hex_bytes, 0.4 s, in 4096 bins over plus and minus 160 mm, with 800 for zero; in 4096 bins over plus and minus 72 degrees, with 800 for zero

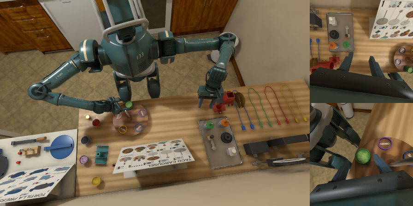R -231 1004 383, 52 76 38, 59 0 -81, 72. L 249 779 286, -3 94 -33, -100 0 10, 48. Base. Camera 1920, -2 93 36, 100 2 0

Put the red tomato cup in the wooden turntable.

4457335AC8027567FE58B800800800800800800910800800800
